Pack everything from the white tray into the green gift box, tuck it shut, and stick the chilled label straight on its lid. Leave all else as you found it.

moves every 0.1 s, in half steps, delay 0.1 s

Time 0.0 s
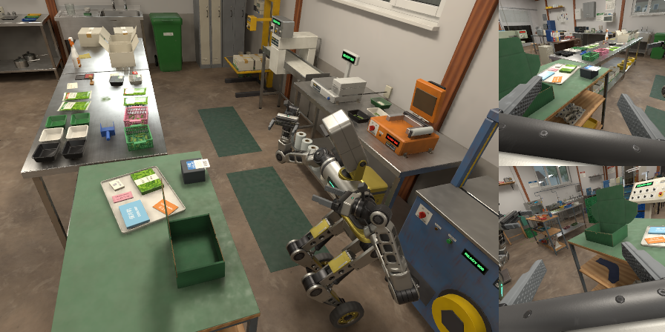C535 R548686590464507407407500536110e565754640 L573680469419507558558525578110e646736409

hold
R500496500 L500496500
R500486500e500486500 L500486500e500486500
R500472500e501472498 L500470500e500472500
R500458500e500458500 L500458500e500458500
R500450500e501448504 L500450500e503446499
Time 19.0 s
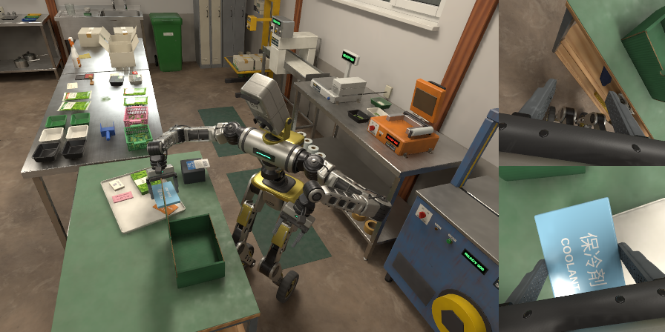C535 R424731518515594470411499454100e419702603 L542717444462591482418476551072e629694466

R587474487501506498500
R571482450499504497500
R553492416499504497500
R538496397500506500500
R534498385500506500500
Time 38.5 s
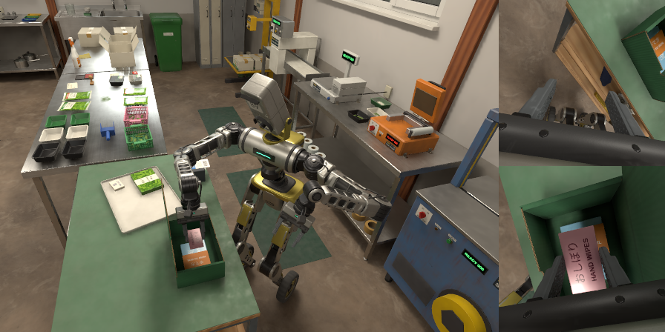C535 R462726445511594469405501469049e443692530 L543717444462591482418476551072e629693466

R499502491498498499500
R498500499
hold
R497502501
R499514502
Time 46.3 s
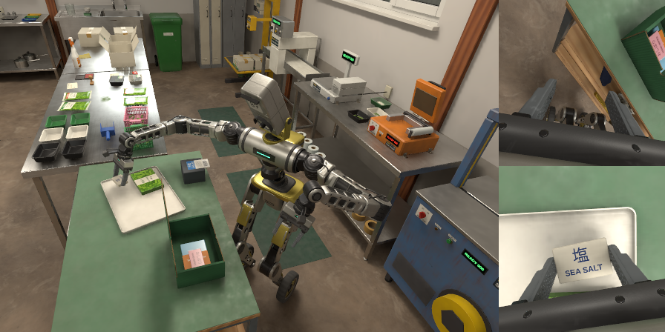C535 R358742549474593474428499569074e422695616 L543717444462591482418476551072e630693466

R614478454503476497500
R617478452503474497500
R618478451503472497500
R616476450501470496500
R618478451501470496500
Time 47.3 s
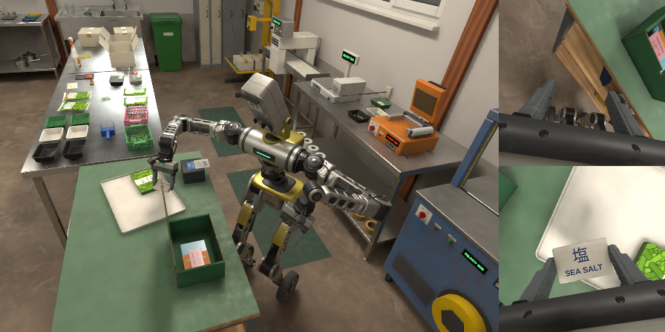C535 R419730524492595469403499524074e419695610 L542717444462591482418476551072e629693466

R598484427499470497500
R578488406499470497500
R559494391498470499500
R549498385496470499500
R545498384496472499500e511500386
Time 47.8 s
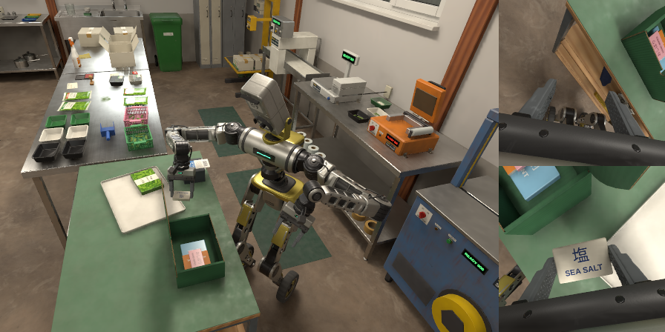C535 R441727501502594467400501496074e417699580 L542717444462591482418476551072e629693466

R542498381496474501500
R542498381494476500500
R540498387494478500500
R535498396496480501500
R526500420496486501500
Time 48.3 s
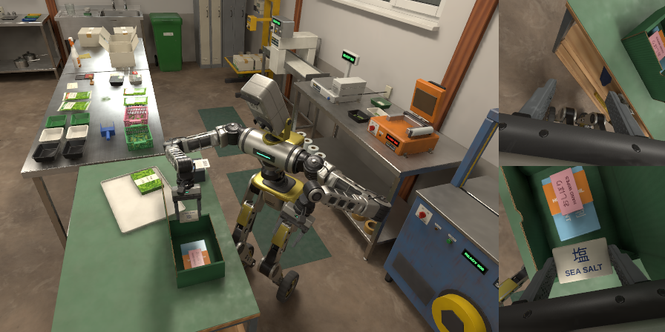C535 R453726470510593465404500474074e425698551 L542717444462591482418476551072e629694465

R516500446496492499500
R504498474
hold
R498500499499500502500
hold
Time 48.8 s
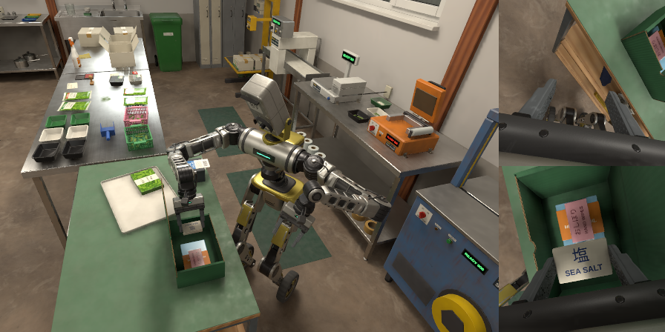C535 R457726461512593464405500468074e429697546 L542717444462591482418476551072e629694465

R500504500
R500516500
R497534501
R497558501
R500576500
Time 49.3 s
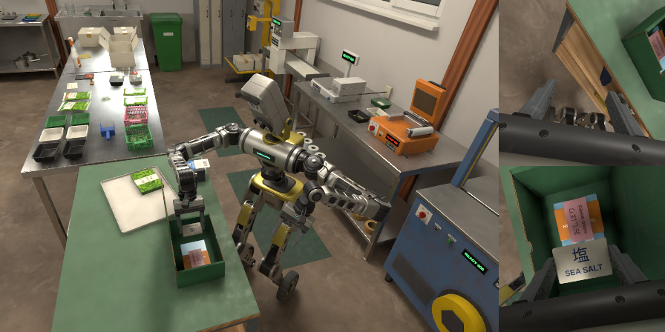C535 R456731461512593464405500468074e428701547 L543717444462591482418476551072e629694465

R500578500
R498568499
R497552501
R499536502
R500522500
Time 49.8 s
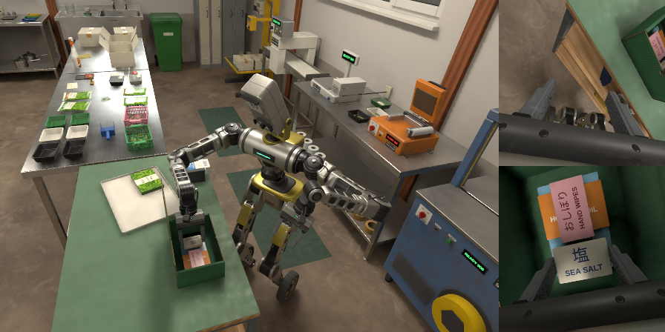C535 R456749461512593464405500468074e429708549 L542717444462591482418476551072e629694465

R500512500
R500504500
hold
hold
R500500500500500500513 L489502503
R500498500 L476502509
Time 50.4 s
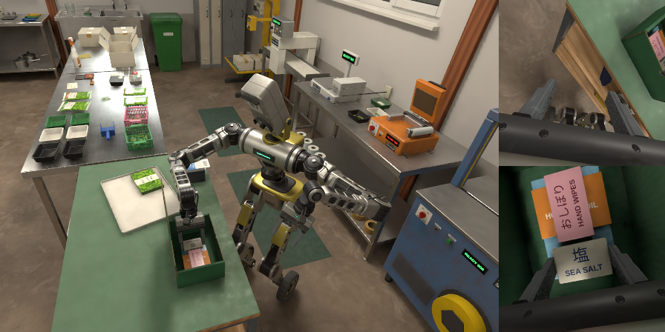C535 R456751461512593464405500468074e429709549 L542717444462591482418476551072e628695465

R501484498 L457504515500502500500
R501462498 L441504520500506500500
R500434500 L430504525500506500500
R501416503500502500485 L428506527501506498500
R501412511499518496500 L426506526500508500500
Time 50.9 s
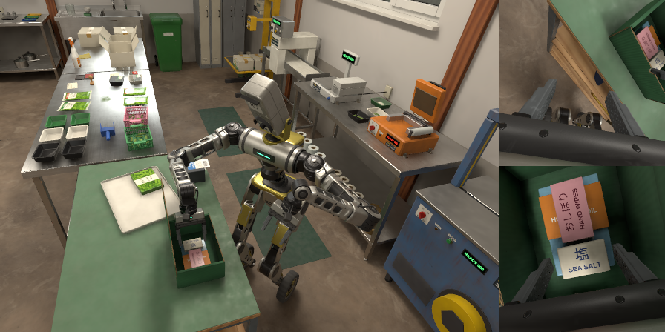C535 R456741461512593464405500468087e428703548 L528718449462591483419476554072e611701454

R504420520501538490500 L426506526500508500500
R506438534503550486500 L425504528500508500500
R508458545501554484500 L425504528500508500500
R510476554499558483500 L426506526502508501500
R511484556499558483500 L428506527501508503500
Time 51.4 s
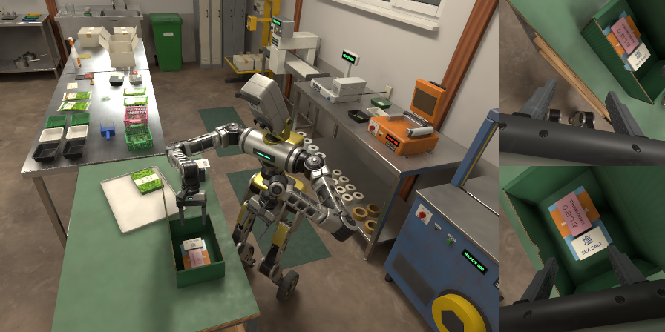C535 R458724469507592461401510507072e424698553 L508720456461591487423476560072e589704449

R512488559499556483500 L430506525499506502500
R513490557499550483500 L436504523500506500500
R510494546498538487500 L450502517500504500500
R506496532499524491500 L468502513
R503498516501512496500 L485502506
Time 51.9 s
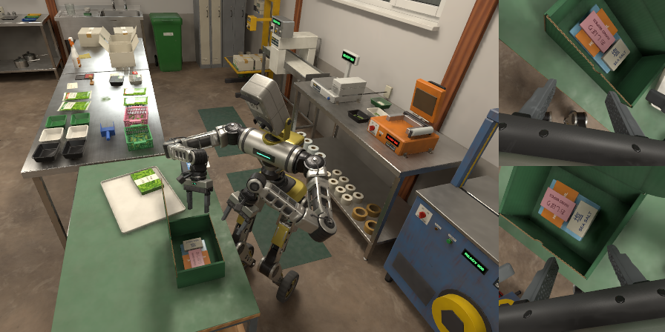C535 R460721483501591458415523547072e421699561 L492721461460591489427476563072e574705448

hold
R500500500
hold
hold
B500500494
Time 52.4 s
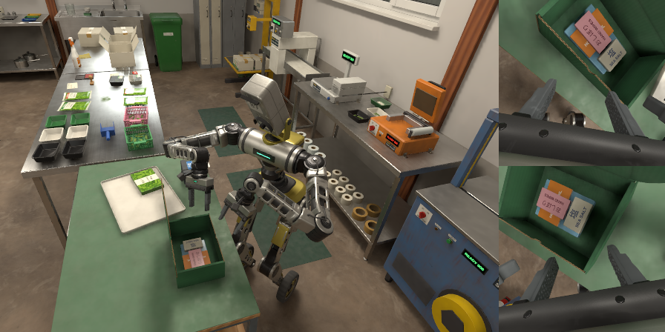C535 R460721484501591458417524550072e421699561 L491721462460591489427476563072e574705448

L500500500 B500500483
B500500470
L497500501500502500500 B500500458
L497500501 B500500447
R499500502 B500500439
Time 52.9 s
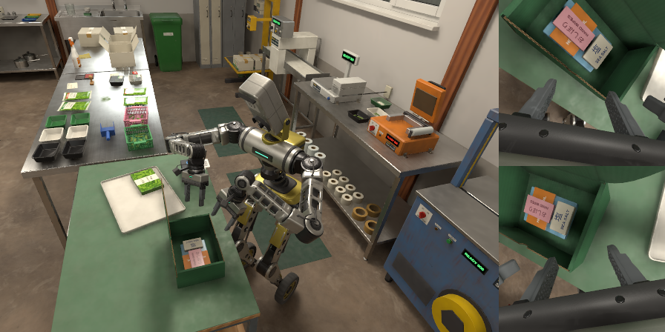C535 R451721495496591458424524560072e421699576 L478721469459591494436475572072e559705445

L499500502 B500500432
R499500502 B500500427
B500500423
B500500422
B500500423
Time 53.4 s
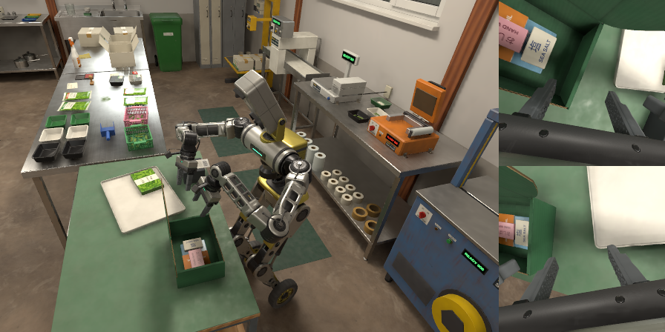C535 R436721523485591461443524578072e429699609 L455721490459591506458476587072e526705445

B500500426
B500500432
B500500439
B500500448
B500500458
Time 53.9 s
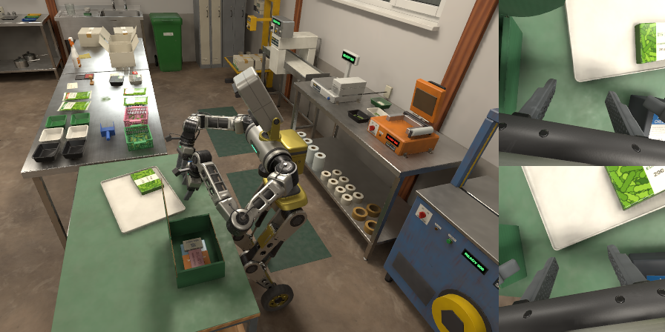C535 R429721550476591466463524590072e443699635 L440721513462591515480476595072e498705453

B500500470
R499500497 B500500482
L501500498
L501500496
R501500498
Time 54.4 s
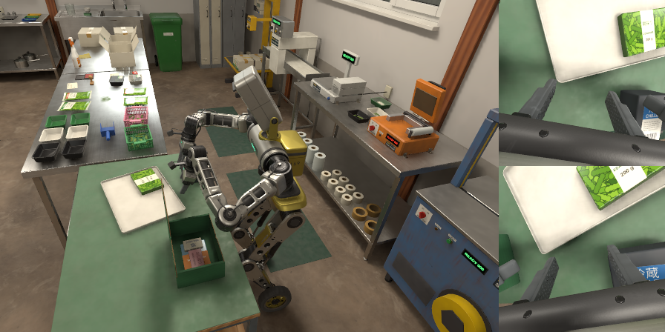C535 R428721556474591467469524592072e448699641 L437721519462591518486476596072e491705456

hold
hold
R485506508500498500500 L488506511500498500500
R465512518500494500500 L473512525500494500500
R437520532500488500500 L449520544498488499500
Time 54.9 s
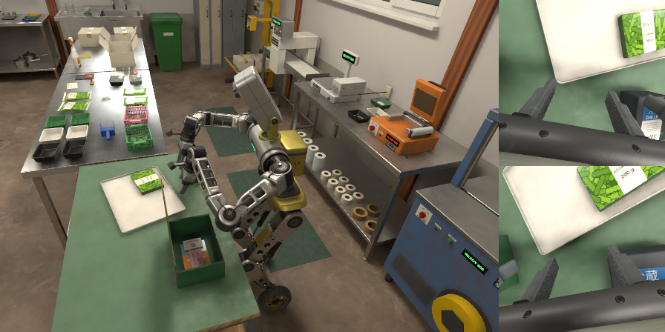C535 R425722558474591467467524591072e448700642 L434722522462591517484475596072e489705458

R417528540501482498500 L432526560497482501500
R402532548500478500500 L422532571499478502500
R397534550500476500500 L416536575499476504500
R394534551500474500500 L416536575499474504500
R395534549499474502500 L416534575499474504500
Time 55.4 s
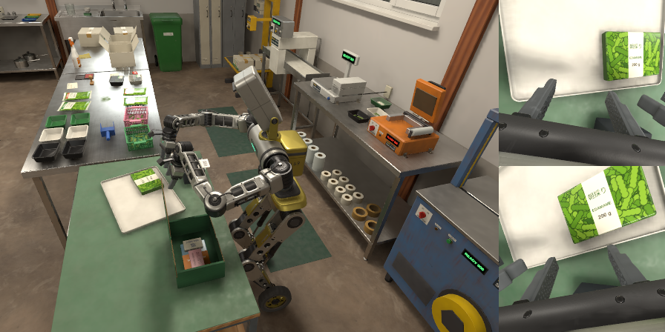C535 R399730570483591463450524583072e450702645 L414731540459591508466477591072e475705480

R400534549499476502500 L417532572499476504500
R410530544499480502500 L425530568501480504500
R430522534499486502500 L443522551501486504500
R453514520499492502500 L464514532501490504500
R478506510 L482506515
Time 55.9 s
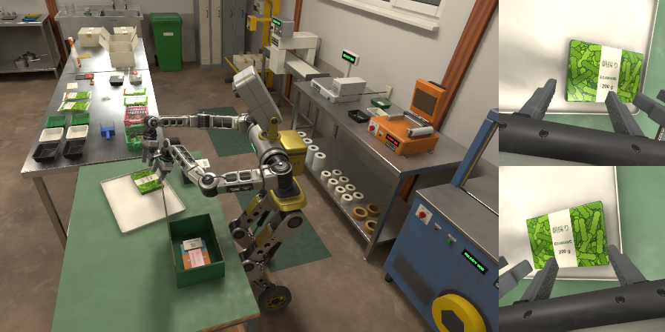C535 R378738580489591459437525574072e447701636 L397738554456590500452476584072e470702503

L494502506
hold
L500500500
R499504497 L498504499
R496522488502498501500 L490522499
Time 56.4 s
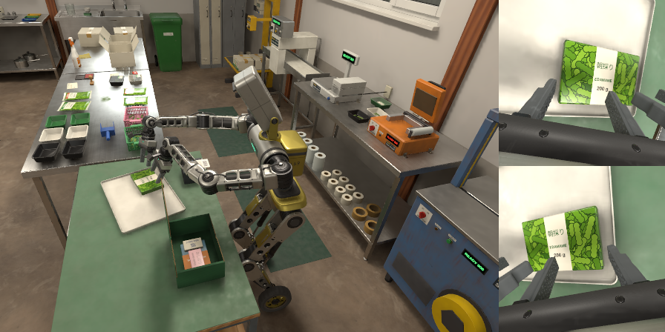C535 R377738580488591460437524574072e446701636 L396738555455589500452476584072e470702504

R492542479 L480542496498500499500
R490552478 L477552492
R489550484 L480548491
R491536491 L487536494
R494522494 L492522497
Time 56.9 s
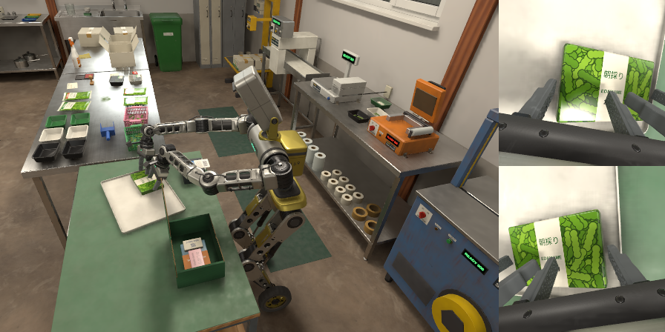C535 R375749576488591460436524573072e446705630 L391749553456590499451477584072e470706507

R501510492 L492510506
R506504487 L490504511
L494500511
R504498495 L498498506
R504488493 L498488506
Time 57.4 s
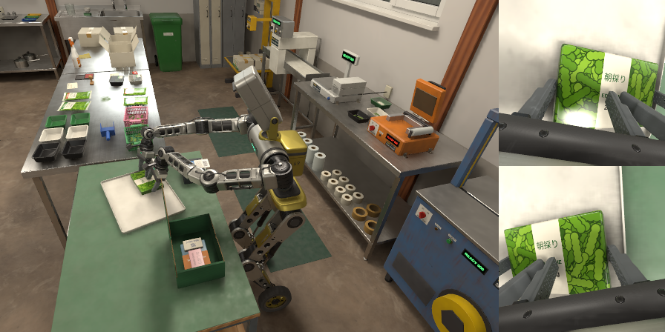C535 R375751575487591461437523574073e446706629 L389751554456590499451477584073e470705510

R504472493 L498472506
R504450493 L499450504
R509434491 L503434503502502501500
R522428484 L516428495
R537432477498500499500 L532432487502504501500
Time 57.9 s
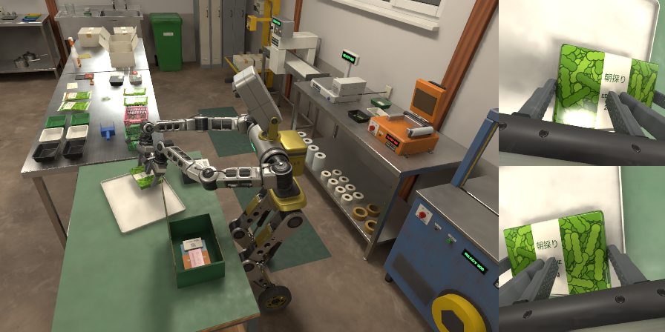C535 R377739574487591461437523574073e445701631 L391739554456590499451477584073e469700508

R555446468498504499500 L546446477501508503500
R569462464496510499500 L554462470501512503500
R578474461496514499500 L560474465502516501500
R581480459498514499500 L563478464502518501500
R583482458499514497500 L563480464502520501500
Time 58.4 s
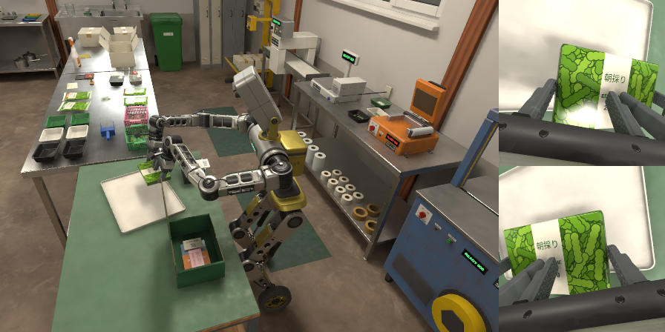C535 R393729566482591462445522580073e447701639 L405729545456590503460477589073e472701488

R583480460497516497500 L563480464502520501500e525518432
R583480460497516497500 L563480464502520501500
R581482459498516499500 L563480464502520501500
R582482458498516499500 L563480464502520501500
R582482458498516499500 L563480464502520501500
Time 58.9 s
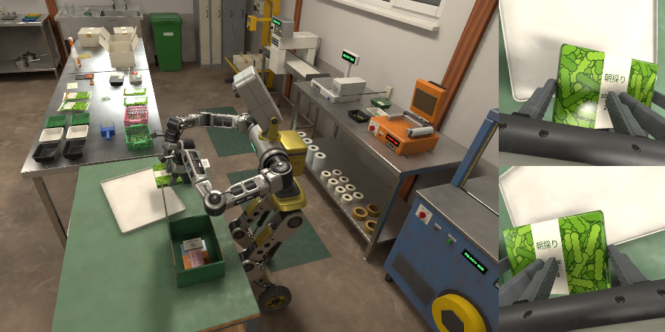C535 R414725557476591466459523588073e448700640 L422724534457590511476477594073e479704471

R576482460499514497500 L561482468502518501500
R571482463497510497500 L556482470502514501500
R556486470496506499500 L543486478502512501500
R539490479498504499500 L529490489
R520494485 L515496499
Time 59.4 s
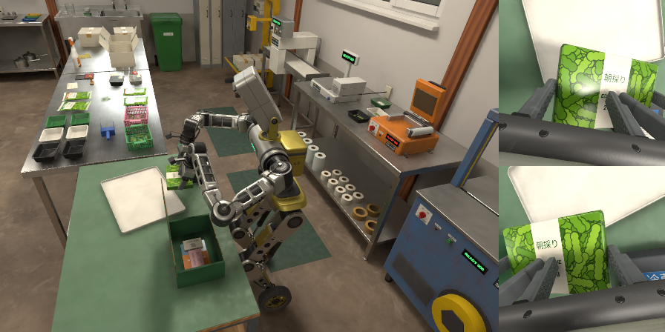C535 R429721550473591468469523592073e446698635 L435721526459590515486477596073e487704461

L506498502503502499500
hold
hold
hold
B500500502
B500500504
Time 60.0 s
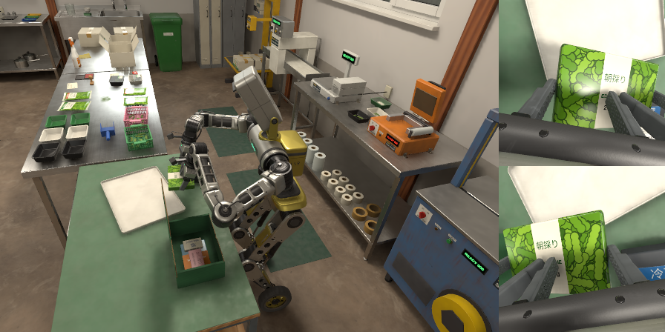C535 R430721550474591469469523592073e445698634 L435721526460590515486477596073e487704460

B500500506
B500500509
B500500512
B500500514
B500500515
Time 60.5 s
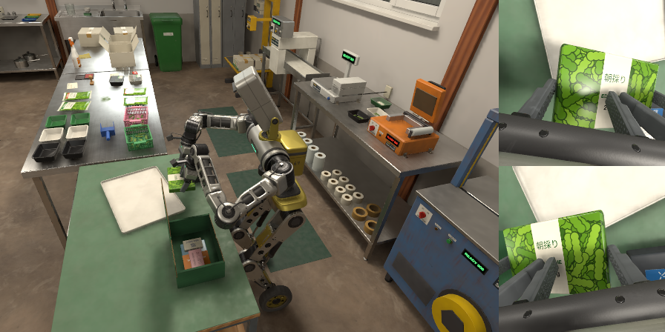C535 R430721545475591468466523591073e443698630 L437721522459590514482477596073e491704458

B500500516
B500500516
B500500517
B500500517
B500500516
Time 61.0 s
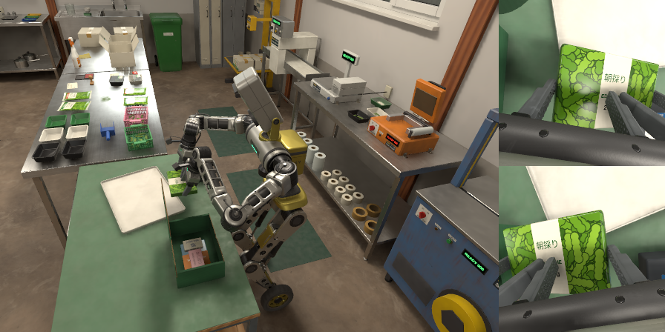C535 R432721539477591466460523589073e439698624 L440721515458590511477477595073e498704455

B500500514
B500500513
B500500512
B500500509
B500500506
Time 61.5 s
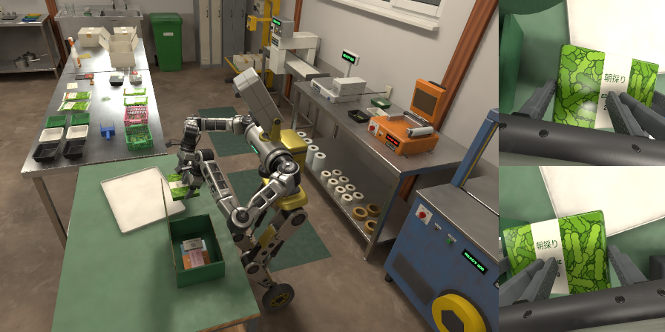C535 R433721533478591465456523587073e436698619 L442721510458590509472477593073e503704453

L499498508501502503500 B500500504
hold
B500500502
B500500505
B500500509
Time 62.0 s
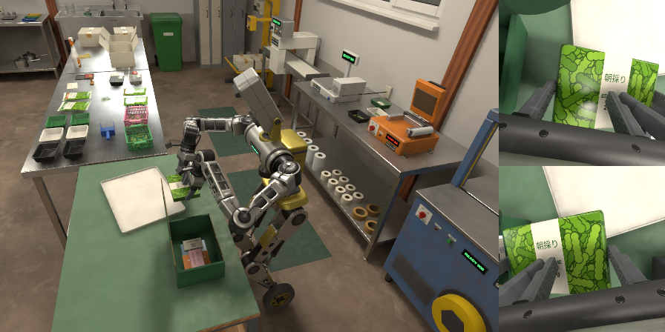C535 R433721532479591465455523586073e436698618 L443721509457590508471478593073e504704453

B500500512
B500500514
B500500515
B500500516
B500500516
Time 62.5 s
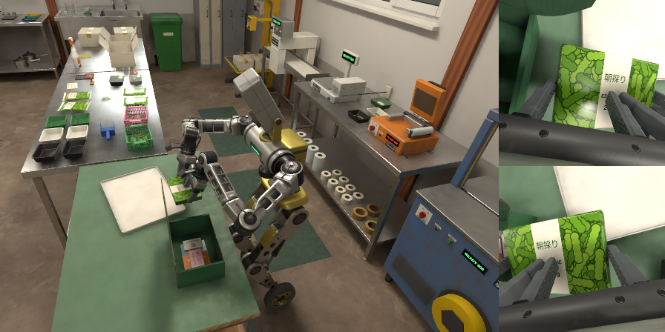C535 R435721526481591464450523584073e433698612 L446721504457590506466478591073e510704451

B500500516
B500500514
B500500512
B500500510
B500500507
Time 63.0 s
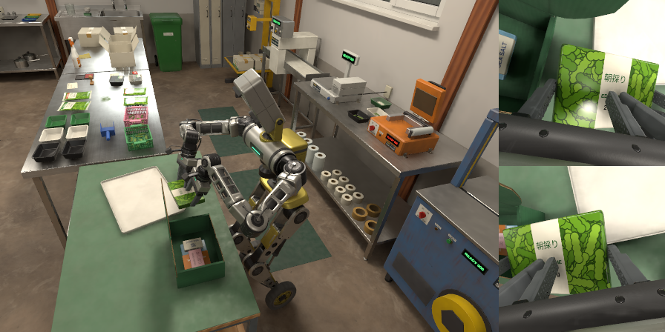C535 R437721521482591463446523581073e431698607 L449721499457590504462478590073e516704449

B500500504
hold
hold
L499496504
R509498484496500499500 L502496494
R514500471 L504498480501504503500
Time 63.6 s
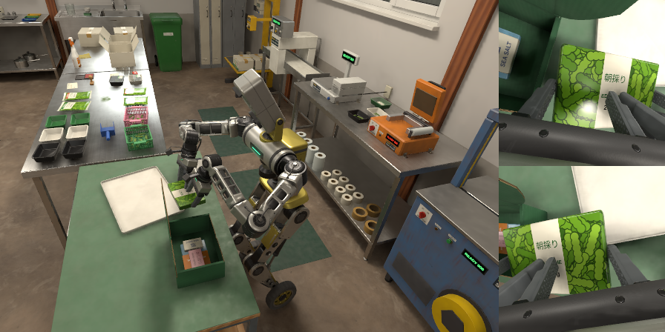C535 R438721520483591462446523581073e431698605 L449721498457590504461478590073e517704449

R520500452498502499500 L509500459502506501500
R525498437498506499500 L514498444504510501500
R529498425498508499500 L518498432503510503500
R532500422498508499500 L518500428501512503500
R533500420498508499500 L518500426502512501500
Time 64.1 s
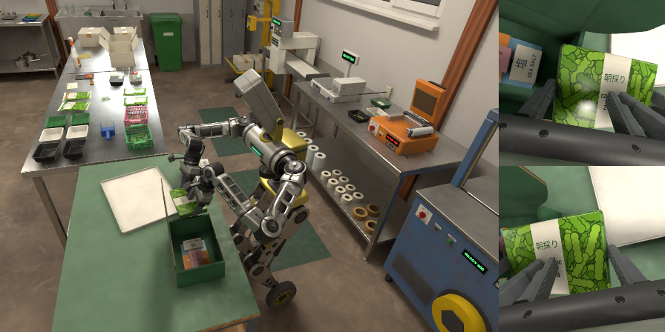C535 R443722504480591464452523584073e433696588 L454721482457590507468477592073e530705442

R533498420496508499500 L518498426502512501500
R533498420496510501500 L518498426501512503500
R533500420497510501500 L518498428501512503500
R531500420498508499500 L520500429502510501500
R531498420496504499500 L520500427502508501500
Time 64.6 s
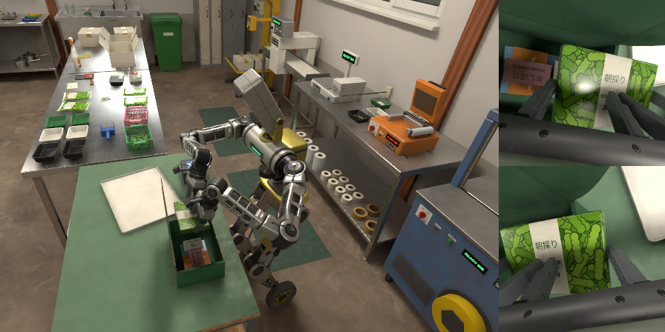C535 R451722485477591466460523589073e441693568 L459721461458590512476477594073e544704438

R529498419 L520498429
R528500423497500501500 L520500433
R523512430 L518514441
R517528442 L511530453
R508548463 L502548473
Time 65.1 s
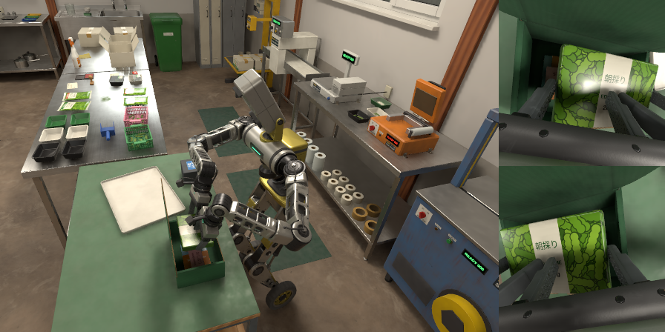C535 R456725467476591467461522589073e452691554 L464725443458590512478477595073e553704436

R500562481 L494562492
R497564491 L491566501
R497560495 L492562504
R499548496 L494548504
R499534496 L496534505
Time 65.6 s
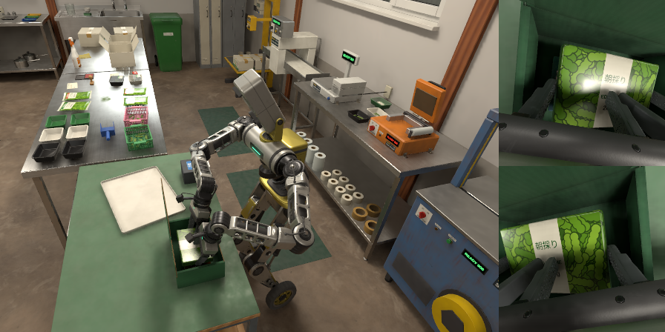C535 R455741465476591466461523589073e453699554 L463740441458590512478477595073e556709437

R499522496 L496520505
R501512496 L496512505
hold
L498500506
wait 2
R502502501 L500498500
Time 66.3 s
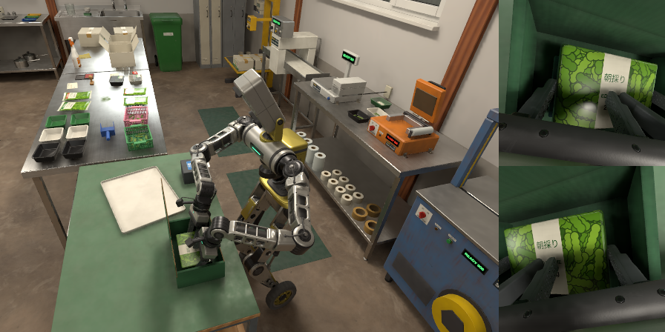C535 R455744465475591466461523589072e453701554 L462744441458590512478477595073e556710438

R500498506 L501496496
R500484506 L501488496
R499464504 L503476497
R499438502 L503458499
R497420508500500500484 L500444500
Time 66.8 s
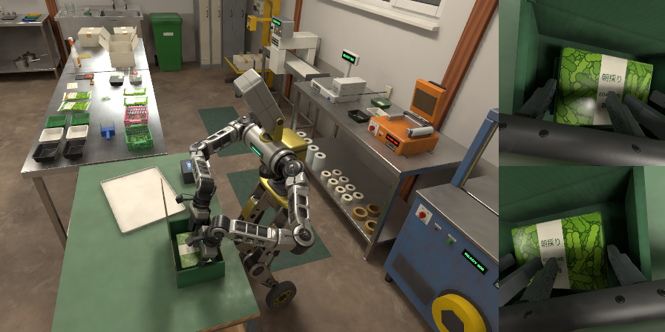C535 R455737466476591465461524589072e452697555 L463739440458590513478476595072e555709437

R494418525500498500500 L498438506
R485430546500496500500 L501440511500500500484
R477452568500494500500 L500446519500498500500
R474472586499494502500 L501454528500496500500
R469484599499494502500 L499464540499494502500
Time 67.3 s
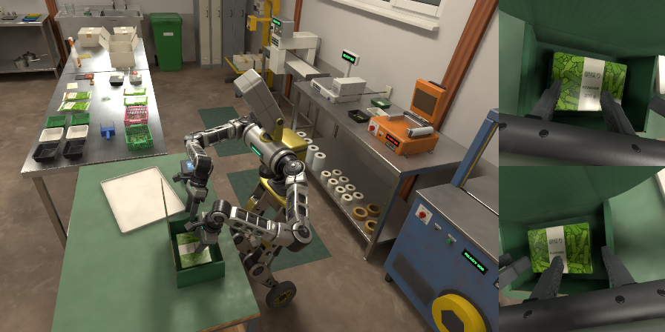C535 R450721480477590464457524587056e442691566 L463724444457590512477476594056e552704436

R467488605499494502500 L500470551499494502500
R467490607499492502500 L502478558500492500500
R467490605499492502500 L502482564499492502500
R467488605501492503500 L501486568499492502500
R469488608501492503500 L501486568499490502500
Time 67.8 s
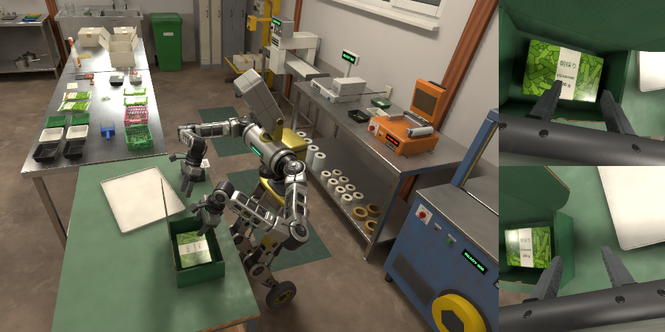C535 R441717508477589461450524583056e431694593 L463718460455589508471477593056e548703437

R467488607499492502500 L501486568500490500500
R467488607499492502500 L500484570500492500500
R469490601501494503500 L501486566499494502500
R471490594501496503500 L501486559499494502500
R479492571500496500500 L502490545
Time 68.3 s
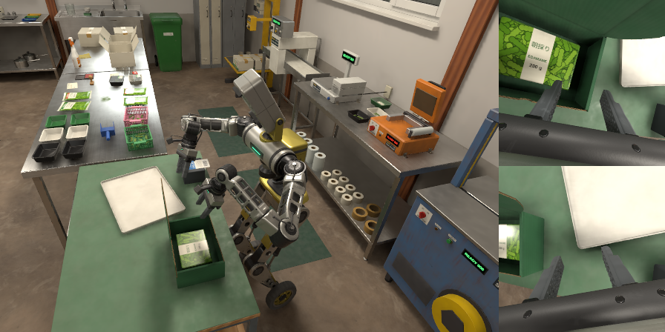C535 R433714535477588459445523580056e432695622 L463714477453588504464477590056e539702439

R485496546 L500494532500498500500
R493498521 L501498515
hold
hold
R498500499
hold
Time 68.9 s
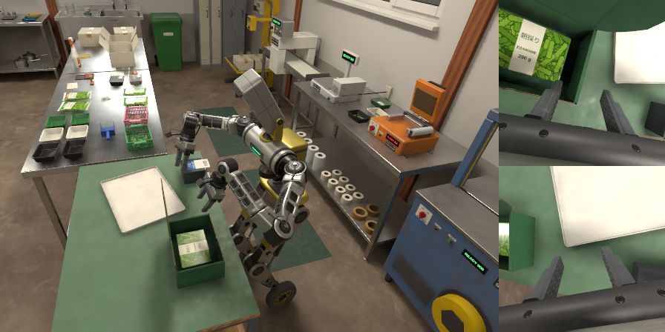C535 R431713541478588458444524579056e434695629 L463713482453588504463477590056e536702439

B500500497
B499500491
B498500483
B498500476
L499500502 B498500469
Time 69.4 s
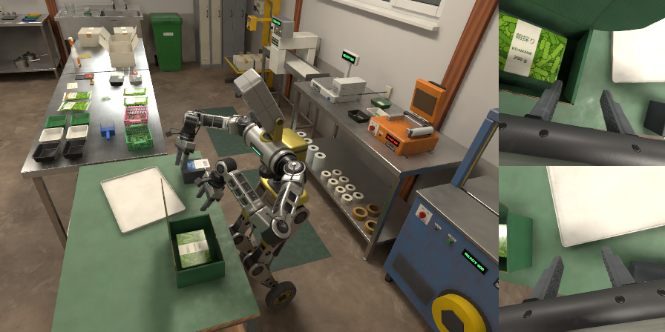C535 R430713545477588459447523581056e437695634 L461713485453588505466477591056e531702440

R499500502 L497500501 B497500463
B496500457
B496500451
B495500445
B495501439
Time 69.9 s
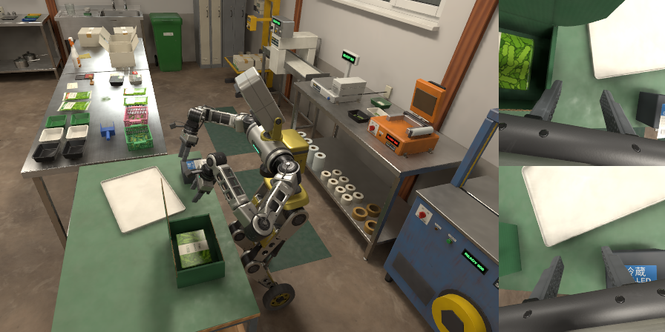C535 R430713564470588463460523589056e452695652 L451713499455588513481477595056e512702445

L499500502 B494501434
B494500430
B494500427
R501500503 B494500424
B493501421
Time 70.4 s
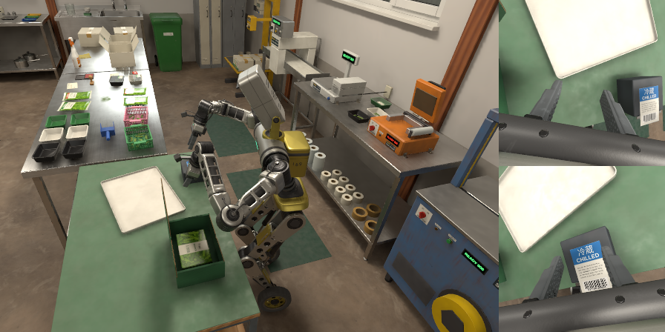C535 R437713594462588472484524596056e481695674 L440713526460588524506477597056e484702458

B493501418
B493501416
B493500415
B493500415
B493501415
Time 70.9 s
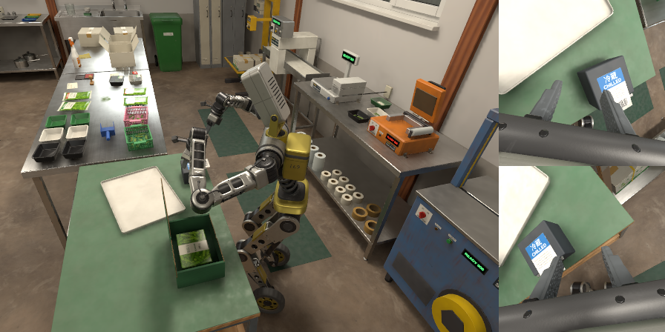C535 R455713626455588485514524596056e522695688 L437713561469588535535477591056e458702483

B493501415
B493500416
B493500418
B493501421
B493501424
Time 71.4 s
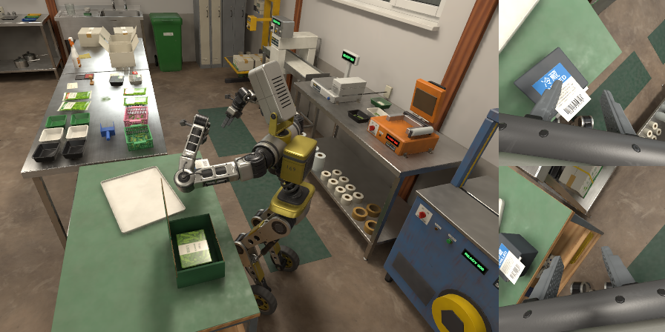C535 R482713652453588499543524587056e564695690 L445713595481588543562477575056e441702514

B494500427
B494500430
B494500435
B495500440
R498500499 B496500446
